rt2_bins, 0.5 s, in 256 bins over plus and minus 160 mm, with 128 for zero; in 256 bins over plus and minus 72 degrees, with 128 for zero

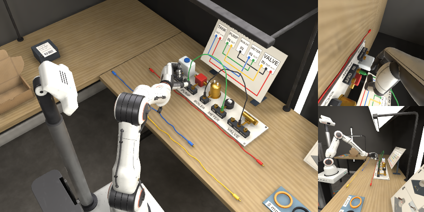R 668 409 97, 92 -9 -38, 10 100 0, 9, tips 25 45 154, 25 89 157, 9 61 106, -14 57 93, -30 55 85. Base. Camera -172 -608 1373, 36 55 -75, 81 -58 -3

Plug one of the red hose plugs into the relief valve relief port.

0 102 69 178 132 110 140 238 128 128 128 128 128 128 128 128 128 128 128 128 128 128 128 128 128 128
